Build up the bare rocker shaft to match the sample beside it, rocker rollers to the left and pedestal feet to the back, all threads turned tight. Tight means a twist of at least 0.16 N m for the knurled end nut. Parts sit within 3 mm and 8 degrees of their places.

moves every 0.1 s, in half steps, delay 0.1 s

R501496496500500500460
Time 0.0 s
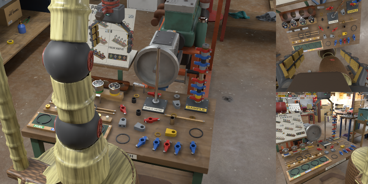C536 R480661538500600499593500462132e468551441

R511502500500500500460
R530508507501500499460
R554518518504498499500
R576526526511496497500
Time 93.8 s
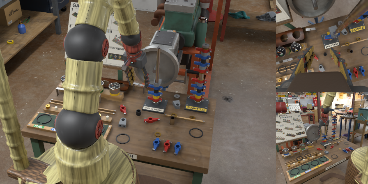C536 R507720566510596525593500463063e484570485

R513510482491440503500
R512512480490432501500
R513516476490420498500
R514520472489408497500
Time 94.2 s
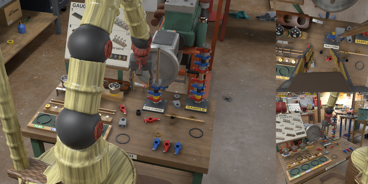C536 R509723562498598521600500509063e490573486

R516520470489402494500
R516522470490400493500
R517524469490398490500
R517524469492398489500
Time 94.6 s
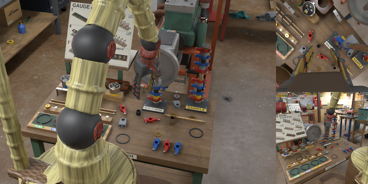C536 R513728557491599509571500571063e494577489

R519526468494398489500
R522532462496402487500
R527538456499412487500
R526538455499432490500
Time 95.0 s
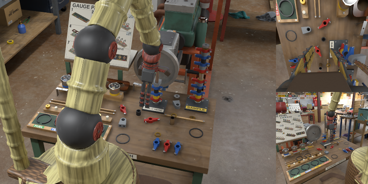C536 R517734550496600500507500600063e496581492

R523532463500460494500
R516522473500482497500
R509510486
hold
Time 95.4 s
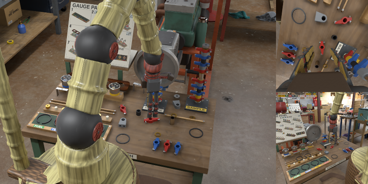C536 R521741543500600499480501598063e498583492

hold
hold
hold
hold
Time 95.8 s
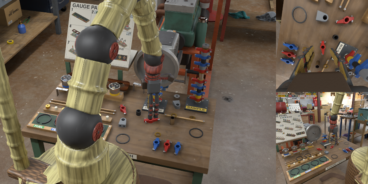C536 R521741543500600499481501598063e498583492

R499496499
hold
R500496497
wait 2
R500508500500500500480
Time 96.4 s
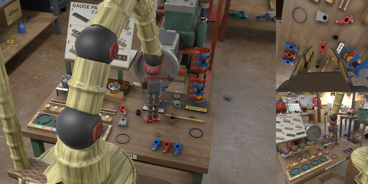C536 R521741543500600499481501598063e498582492

R500520503
R500532503
R500538500
R499534499
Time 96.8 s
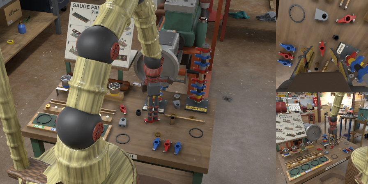C536 R521747544500600499481501598053e499587496

R500524497
R501512499
R500504497
hold
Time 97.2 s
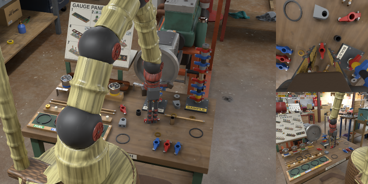C536 R521751544500600499481501598043e500590498

R500498497
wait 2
R501498499501500501472
R501500499
R500500497
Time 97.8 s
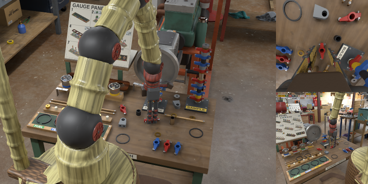C536 R521752544500600500481500598043e500590498

R500500497
hold
hold
hold
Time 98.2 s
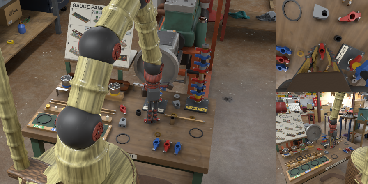C536 R521752544499600500481500598026e500590498

hold
hold
hold
R500476497
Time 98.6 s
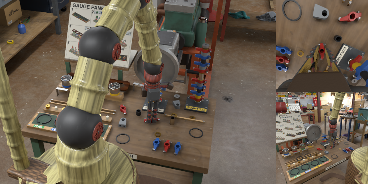C536 R521752544499600500481500598025e501590498

R500452497501504499500
R501420499501520499500
R500400497500538500500
R500392500499564501500
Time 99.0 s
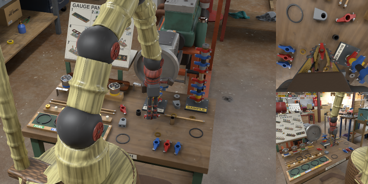C536 R521741544500600501490499599025e497581490

R501398501499586501500
R503410506499600501500
R504422507499604501500
R508430511499604501500
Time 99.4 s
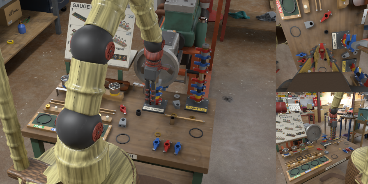C536 R521722545500600500549500587025e493571481

R511434514500602500500
R511434514501602501500
R507434513501602501500
R504434513500604500500
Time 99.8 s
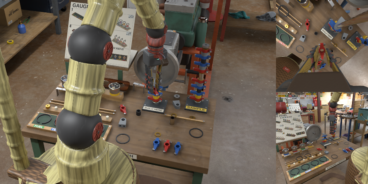C536 R523708548500600500595500531025e491567476

R503434514500604500500
R501434516500604500500
R501434516501602501500
R500434517501602501500
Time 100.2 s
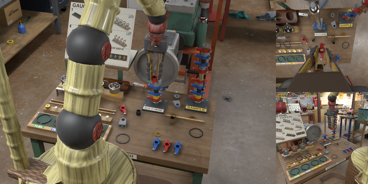C536 R523695552500600500591500459025e488563473

R500434520501604501500
R500436523499604501500
R501434530499602501500
R507430544500598500500
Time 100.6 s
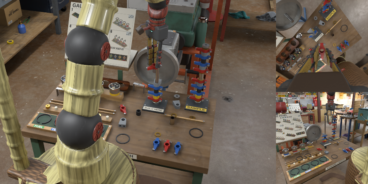C536 R523682557500600500540500408025e487562471

R511428557501592501500
R515440567501570501500
R516460568500546500500
R514480557501524499500
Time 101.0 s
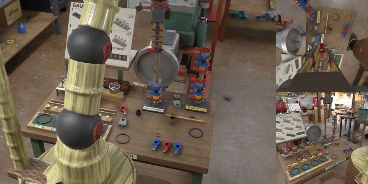C536 R525669569500600500484500401025e489565478

R511490540
R505494517503502500500
R504494501
hold
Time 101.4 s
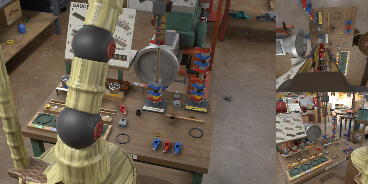C536 R527668577500600500477500403025e490568482

hold
hold
hold
hold
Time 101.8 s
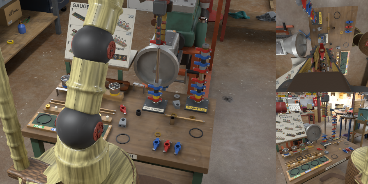C536 R527668577500600500477500403025e490568482

R500498497
hold
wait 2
R503504497
R504510499500498500500
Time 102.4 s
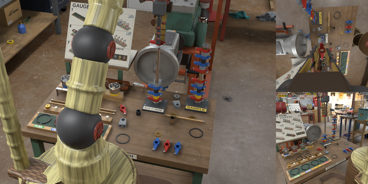C536 R527668577500600500477500403025e490568482

R503516497
R503516497
R501516496
R501520496
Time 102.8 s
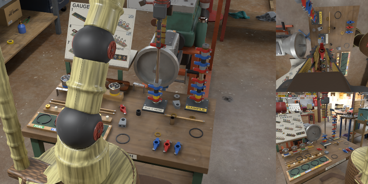C536 R528673577500600500478500403025e491569483

R500534497500500497500
R500552497500500494500
R499560499496500484500
R496558499493500473500
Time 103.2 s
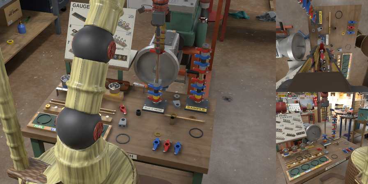C536 R527683577505600499478500403025e490572486

R494556497493500465500
R494554497493500465500
R494554497493500465500
R494558497493500467500
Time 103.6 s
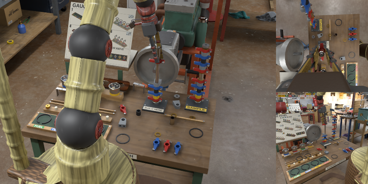C536 R526695577531595493478500403025e483576493

R496572499495500477500
R497584497497500486500
R500582497499500493500
R500568497
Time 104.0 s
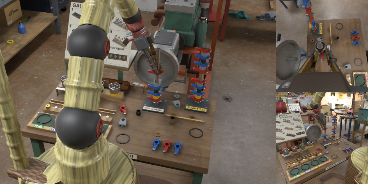C536 R526711577543589490478500403025e481585501

R500548497
R500530497
R500512497
hold
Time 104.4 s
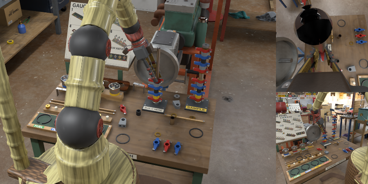C536 R526719577543590490478500403025e481588504

hold
R500498497501508501500
R500498497501514501500
hold
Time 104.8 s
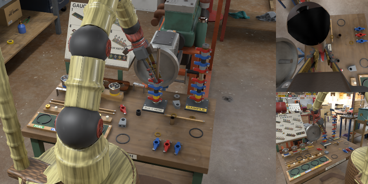C536 R526719577542590488473500404025e481589505

R500496497500504500500
hold
hold
R500494497500500500516
R501494496
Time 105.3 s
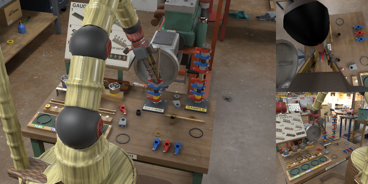C536 R526719577542590488471500404025e481590505

R503496497
R503496497
hold
hold
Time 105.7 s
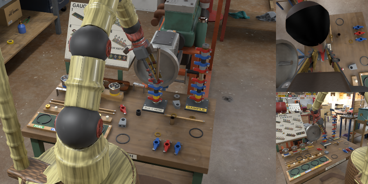C536 R526719577542590488471500404041e482590505

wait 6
R501496496
R501494496
hold
hold
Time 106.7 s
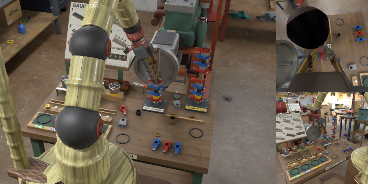C536 R526719577542590488471500404041e482589505

hold
R486486500
R470476504
R458470500
R458476485
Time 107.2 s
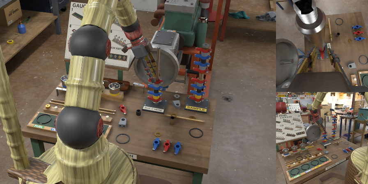C536 R522716578542590488471500404041e479587504

R465490453500492503500
R477506422501480510500
R487522398501456518500
R497528394501436524500
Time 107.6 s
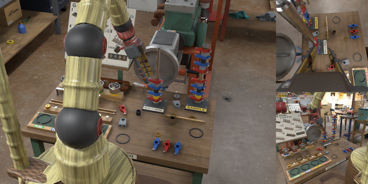C536 R515716567540591492481500402041e477578493

R505530405498430527500
R511528422497434525500
R515528435494436523500
R520528441490440521500
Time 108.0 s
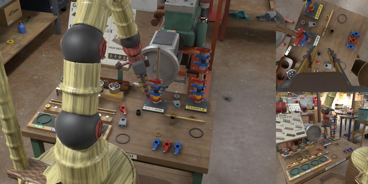C536 R516722549523597507529500404041e484571482

R526524444487442518500
R529524441489440517500
R532534430487434515500
R538540424486434514500
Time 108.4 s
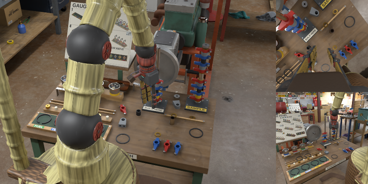C536 R521729537507600506566500425041e494572480

R533546428489448508500
R527544442493466504500
R519536456497482500500
R513526470499492499500
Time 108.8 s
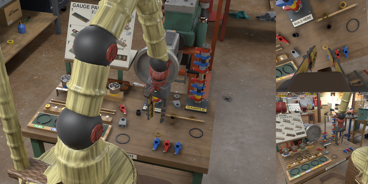C536 R527738524499600500587501450041e503576481

R506512483
hold
R499496499
hold
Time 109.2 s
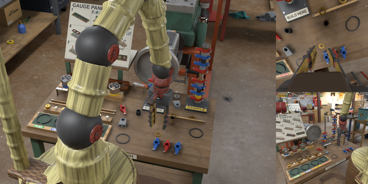C536 R529741521500600500588500452041e504577481

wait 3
R499498499
hold
hold
R500496500
hold
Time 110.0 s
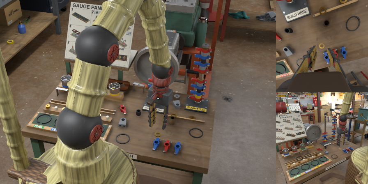C536 R528741521500600500588500452041e504577482

R499506499
R500524500
R500540500
R500546500
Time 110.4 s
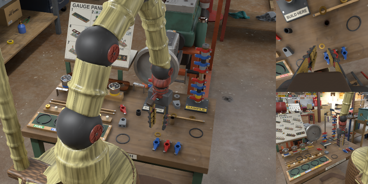C536 R528744522500600500588500452041e506581485

R499540499
R500526497
R500512497
hold
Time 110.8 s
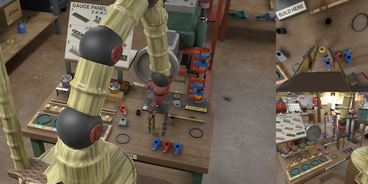C536 R528752522500600500588500452041e508585488

R499498499
hold
hold
R500500497
R500502497
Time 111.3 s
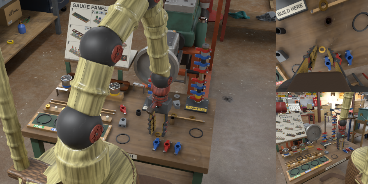C536 R528753522500600500588500452041e508586488

R500506497
R500506500
R500508500
R500506500
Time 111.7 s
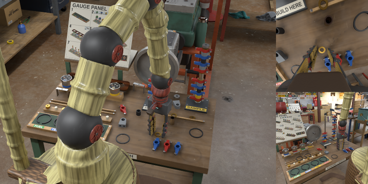C536 R528754522500600500588500452041e508587489

R499496499
hold
hold
R500498497
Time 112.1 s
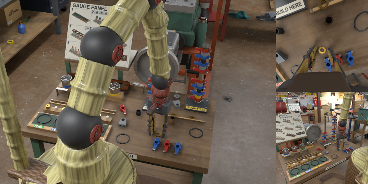C536 R528754522500600500588500452041e508587489

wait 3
R500500497
R500502497
hold
hold
R500502497500500500490
R500502497500500500490
R500502497500500500490
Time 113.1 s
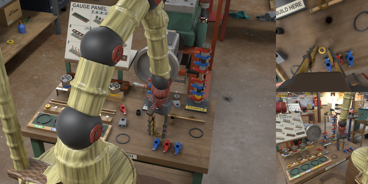C536 R528755522500600500588500452041e509587489

hold
hold
R500502497500500500490
R499502499500500500483
hold
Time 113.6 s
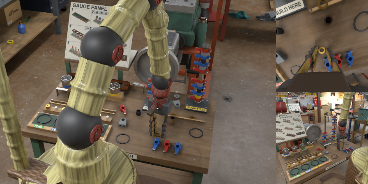C536 R529755522500600500588500452031e509587489

hold
hold
hold
hold
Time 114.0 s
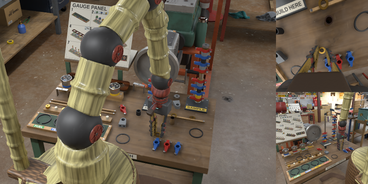C536 R528755522500600500588500452026e509587489

hold
hold
R499482499
R497460503
R493432518501504499500
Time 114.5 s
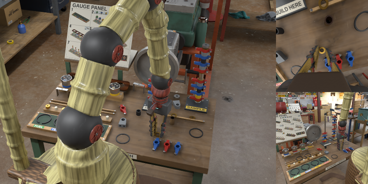C536 R528753522500600500588500452026e507585488

R486412534500512500500
R485396554500524500500
R487386564500536500500
R492380561500550503500
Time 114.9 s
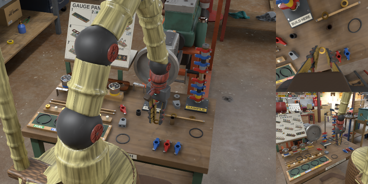C536 R526735530501600500581500442026e498574481

R495376555500562503500
R498374552501568501500
R495374549500568500500
R492374549500568500500
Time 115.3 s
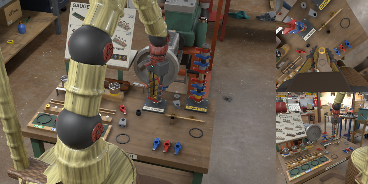C536 R525710542500600501549500413026e491565473

R492376552499568501500
R494380557500566503500
R497384562501564501500
R502396571500552500500
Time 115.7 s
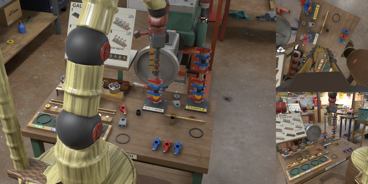C536 R523685553500600500504500400026e487561470

R506410578500540500500
R513442579501526501500
R516470574501514501500
R515496555500506500500
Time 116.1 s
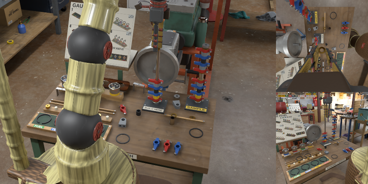C536 R525669569500600500478500402026e488565478

R514504537
R507504516
R504498501503500500500
hold
